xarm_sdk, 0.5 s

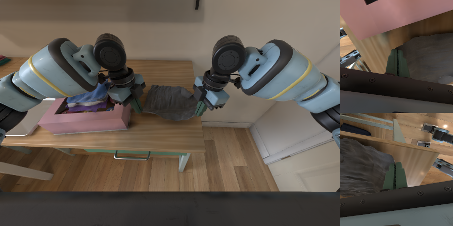R 468 -111 68, -6 13 -99, -93 -38 0, 2. L 482 121 67, -7 -13 -99, 89 -45 0, 2. Base. Head 0 52. Camera 203 0 402, 62 0 -79, 0 -100 0
right.set_servo_cartesian([467.9, -110.5, 68.2, 179.8, 8.2, -68.0])
right.set_gripper_position(14)
left.set_servo_cartesian([482.2, 120.8, 67.3, -179.7, 8.2, 63.3])
left.set_gripper_position(12)
base.move(0.0, 0.0, 0.0)
head.move(0.0, 52.0)

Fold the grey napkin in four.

right.set_servo_cartesian([470.2, -111.8, 98.0, 180.4, 10.4, -71.9])
right.set_gripper_position(0)
left.set_servo_cartesian([482.4, 121.9, 97.3, -180.0, 10.8, 68.5])
left.set_gripper_position(0)
base.move(0.0, -0.1, 0.0)
head.move(-0.1, 52.0)
